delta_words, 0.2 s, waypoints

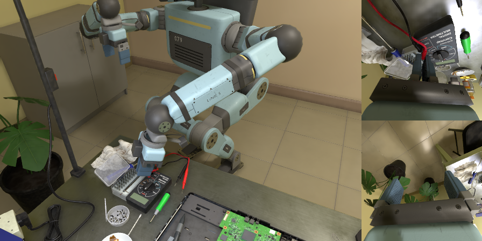R -248 393 976, 0 100 0, 68 0 -74, 94. L -125 574 573, -32 94 -10, 29 0 -96, 7. Camera 629, -2 58 82, 100 4 0

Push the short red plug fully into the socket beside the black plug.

R right 0 L down 7 close 7
